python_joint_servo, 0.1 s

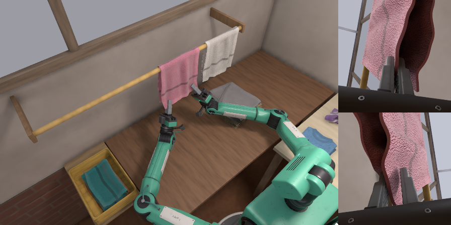R joints 70 32 -70 80 -112 -48 54, 767 -114 350, 40 44 80, -89 0 45, 18. L joints 78 28 -85 81 -97 -56 43, 755 47 342, 41 -44 80, 89 0 -45, 3. Torso joints 463. Base. Camera 49 529 1258, 54 -36 -76, -60 -80 -4
right.servo_j([1.213, 0.560, -1.218, 1.393, -1.954, -0.841, 0.942])
right.gripper.move(0.018)
left.servo_j([1.357, 0.486, -1.482, 1.405, -1.694, -0.980, 0.753])
left.gripper.move(0.003)
torso.move(0.463)
base.move(0.000, 0.000, 0.000)

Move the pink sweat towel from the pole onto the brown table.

right.servo_j([1.197, 0.581, -1.207, 1.442, -1.942, -0.832, 0.912])
left.servo_j([1.347, 0.504, -1.475, 1.453, -1.684, -0.976, 0.719])
left.gripper.move(0.000)
